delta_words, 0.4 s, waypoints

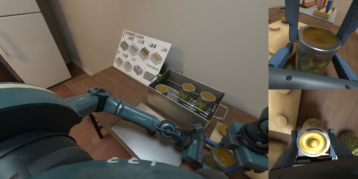R 301 417 120, -1 100 -1, -29 -1 -96, 70. L 302 464 120, 85 26 -45, -47 1 -88, 88. Base. Head 33 43. Camera 520, 0 68 73, 100 0 0

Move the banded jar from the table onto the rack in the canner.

R left 9 up 140 away 24 ccw 2 close 10 L right 0 tipaway 0 B500500500 E499500
